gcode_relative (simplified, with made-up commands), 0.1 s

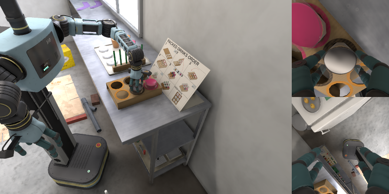R 308 -413 1188, 0 1 -100, -100 -9 0, 84, tips 18 -50 132, 19 50 131, -19 50 131, -19 -50 131. L 509 165 982, 0 0 -100, -16 -99 0, 61, tips 19 39 131, 19 -39 131, -19 -40 131, -19 41 131. Base. Camera 673 -648 1698, -9 71 -70, 99 14 1

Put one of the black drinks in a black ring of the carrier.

T2 G91 G1 X0.1 Y0.0 Z7.9 A0.0 B0.0 C0.0 S63.4
T2 M100 (thumb) 0.0 1.1 0.0
T2 M100 (index) 0.0 -3.2 0.0
T2 M100 (middle) 0.0 -3.2 0.0
T2 M100 (ring) 0.0 1.1 0.0
